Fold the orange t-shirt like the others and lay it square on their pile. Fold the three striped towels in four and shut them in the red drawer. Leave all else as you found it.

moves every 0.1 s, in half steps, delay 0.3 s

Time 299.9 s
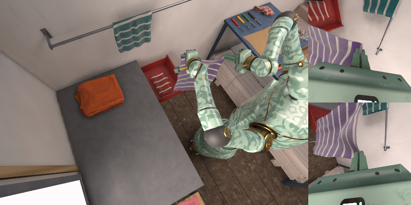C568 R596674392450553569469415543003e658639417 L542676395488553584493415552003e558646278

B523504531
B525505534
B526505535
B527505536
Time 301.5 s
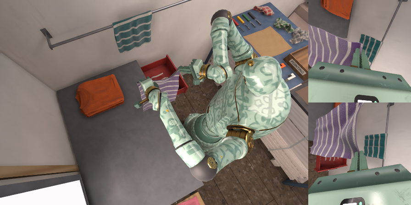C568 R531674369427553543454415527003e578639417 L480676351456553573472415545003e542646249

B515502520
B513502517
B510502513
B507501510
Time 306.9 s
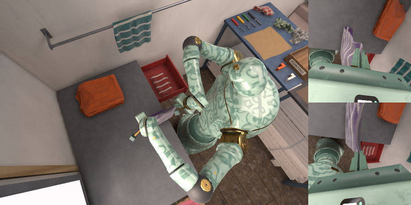C568 R532709333469591527430459558003e547652390 L483709309478591534450459577003e540655233

hold
hold
hold
hold
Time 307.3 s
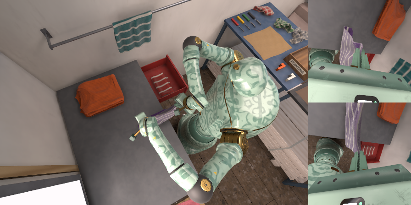C568 R532709333469591527430459558003e547652390 L483709309478591534450459577003e540655233

hold
hold
hold
hold
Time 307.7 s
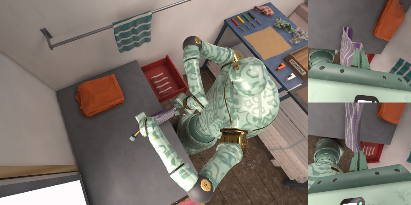C568 R532709333469591527430459558003e547652390 L483709309478591534450459577003e540655233

hold
hold
hold
hold
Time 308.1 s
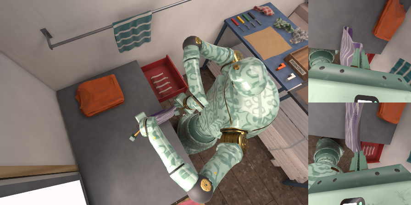C568 R532709333469591527430459558003e547652390 L483709309478591534450459577003e540655233

hold
hold
hold
hold
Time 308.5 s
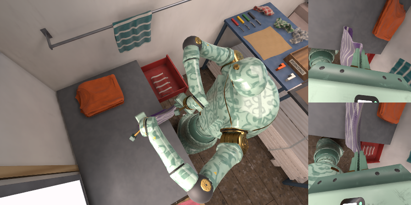C568 R532709333469591527430459558003e547652390 L483709309478591534450459577003e540655233

hold
hold
hold
hold
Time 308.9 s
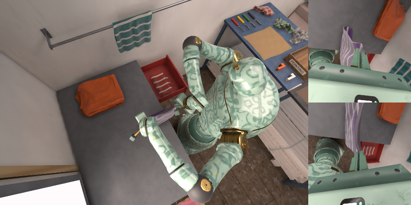C568 R532709333469591527430459558003e547652390 L483709309478591534450459577003e540655233

R506514487493506493500 L506512485491502495500
R512530472486512488500 L509528470484504490500
R514536463483514485500 L510536462480504487500e489520498
R514536463481512485500 L512536462480504487500e490518500
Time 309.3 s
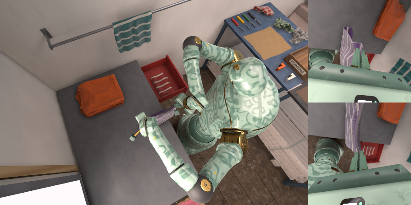C568 R533710332471592525430461560003e547653390 L483710308479592532450461578003e540655233

R514534465481512485500 L514534461480504489500
R514534465483512485500 L514534463480504489500
R516536465484512487500 L514534465482502489500
R516536465484514487500 L514536463482502489500e490516502
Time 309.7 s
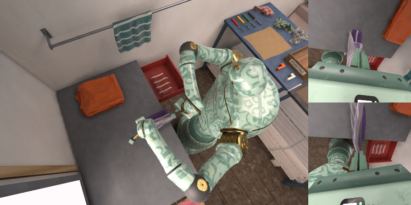C568 R535718324484597516433477571003e544661388 L485718299488597519450477584003e538658233

R516534465483514485500 L516534463480504489500e488520502
R518534465483512485500 L516534465480504487500
R518536465482510487500 L516534465480504487500
R518534465480510487500 L518534465480504489500e490516504
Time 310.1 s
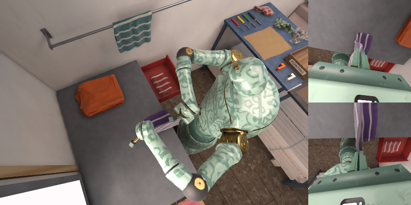C568 R538726317495600505439493579003e541669386 L488726291496600506451493587003e536660234

R520534464478510487500 L518534465478502489500e490520502
R520536464478510487500e493564505 L518536465478502489500
R518536465478508487500 L518534465478502489500
R518534465480508487500 L518534465478502487500e489520506
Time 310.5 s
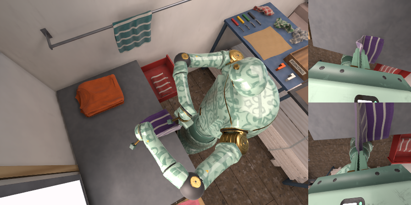C568 R542734309505599491445510583003e539680386 L492734284505599491453510587003e534664234

R518534465480508487500 L518534465478502487500e487526506
R520536462480510487500 L520536462478502489500e488528504
R518534465478510487500 L518536465480504489500e490524504
R519532466480508489500 L519532468480504489500e489520508
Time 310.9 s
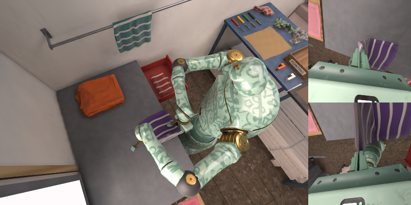C568 R546742301513596475452528583003e539693386 L495742276513596475456528585003e532668236

R513518482487504494500 L511518482487502494500
R505506493 L505506493
hold
hold
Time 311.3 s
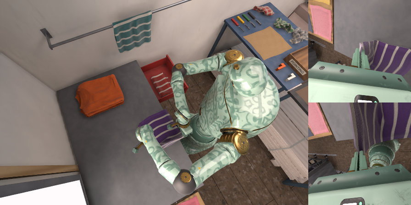C568 R549748294519591462460542581003e540704387 L499748269519591462460542581003e530672237

hold
hold
hold
hold
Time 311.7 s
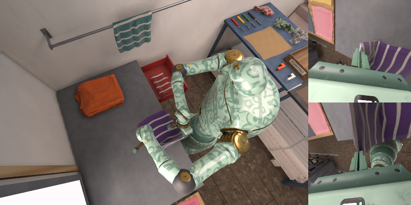C568 R549749294519591462460542581003e540704387 L499748269519591462460542581003e530672237

hold
hold
hold
hold
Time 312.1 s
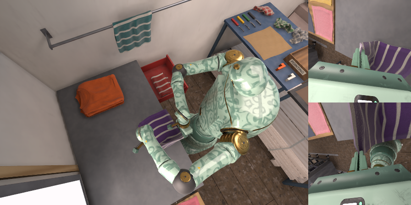C568 R549748294518591462460542581003e540704387 L499748269519591462460542581003e530672237

hold
hold
hold
hold
hold
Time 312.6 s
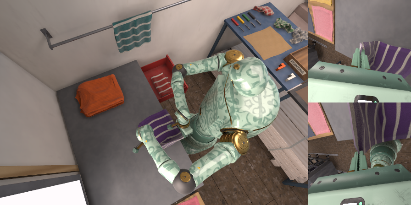C568 R549748294518591462460542581003e540704387 L499748269519591462460542581003e530672237

R497514517504500501500 L497514517502498502500
R491528534507500503500 L493528532507498503500
R488532540509500503500 L490532536509500503500
R488532540509500503500 L490532536509500505500
R488532536509500503500 L489532534507500505500
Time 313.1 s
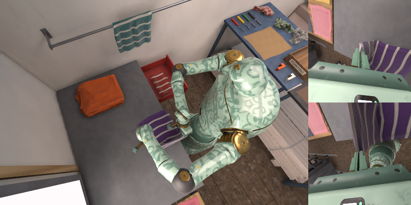C568 R548751298517592464459540582003e540705389 L498752272518592464459540582003e528674239

R486532537507500503500 L489532534507500505500
R484532539507500503500 L487532535507500503500
R484532539507500503500 L486530535507500503500
R486532537507500505500 L486530535509500505500
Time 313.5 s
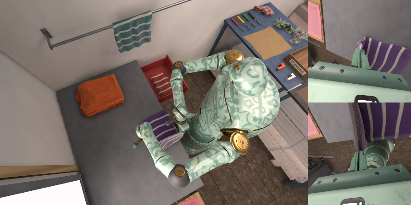C568 R545759306516594470458534584003e540707395 L495759280516594469458534584003e526679243

R484532537507500505500 L487530535509500505500
R484532537509500503500 L487530535507500505500
R484530537509502503500 L486530535507500503500
R484530537507500505500e506516523 L486530535507500503500
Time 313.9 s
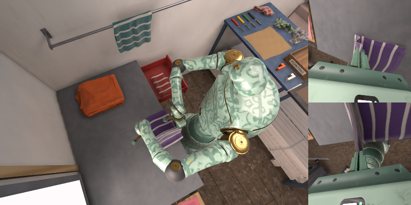C568 R542766314513596474457529586003e541709400 L492765287514596474457529585003e523684247

R484530537507500505500 L486530535507500505500
R484530537507500503500 L486530535507500505500
R482530539507500503500 L484528535509500505500
R484530537507500503500 L486530537509500505500
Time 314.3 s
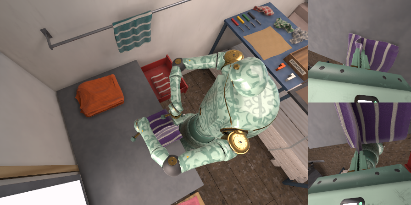C568 R538773322510597479457523587003e542712405 L489772295511597478456524587003e521690253

R482530537507500505500 L486530535507500505500
R482530539509500505500 L486528537507500505500
R484530539509500505500 L486528535507500505500
R484528537507500505500 L486528535507500505500e497518529
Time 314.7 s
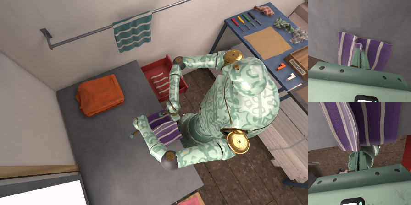C568 R534779331508598484456518588003e544714409 L485779303509598484456519588003e520695259

R482530539507500503500 L484528537509500505500
R482528539507500503500 L484528537509500505500
R484528539507502505500 L486528535507500505500
R482528539509502505500 L486528537507500505500
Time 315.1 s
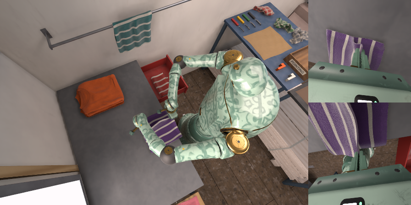C568 R530786339506599489456512589003e545716413 L482785311506599489455513589003e519700265

R482528539509500503500 L484526537509500505500
R482528539507498503500 L484528535509500503500
R482528539507500505500 L484528537507500505500
R482528539507500505500 L484526537507500505500
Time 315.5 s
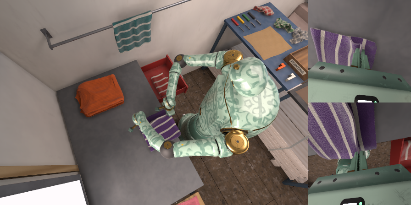C568 R527792348503600495456506590003e547718416 L479791318504600494455507589003e519706272

R484526537507500505500 L486524535507500505500
R489516522 L491514522
R497504507502500502500
L500500500
